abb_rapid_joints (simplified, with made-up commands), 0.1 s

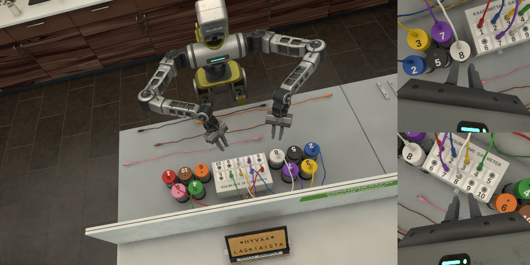R joints 100 33 -95 98 81 -65 28, 537 -63 190, 42 25 -87, 63 -77 9, 21. L joints 105 50 -103 103 83 -63 25, 541 190 187, 46 -16 -87, -49 -87 -10, 21. Torso joints 427. Base. Camera 1112 -72 1351, -50 -7 -86, 14 98 -17
T_ROB_R: MoveAbsJ [99.8,32.9,-95.0,97.8,80.6,-65.0,27.8], v10, fine, tool0;
T_ROB_R: g_MoveTo 21.4;
T_ROB_L: MoveAbsJ [105.4,49.7,-102.9,102.6,82.5,-62.6,25.2], v10, fine, tool0;
T_ROB_L: g_MoveTo 21.4;
Set_torso [427.0];
Set_base [0.0,0.0,0.0];

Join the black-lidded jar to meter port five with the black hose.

T_ROB_R: MoveAbsJ [105.1,36.6,-96.2,101.3,88.6,-74.4,19.5], v400, fine, tool0;
T_ROB_L: MoveAbsJ [110.0,46.9,-103.5,105.1,87.4,-73.9,19.6], v300, fine, tool0;
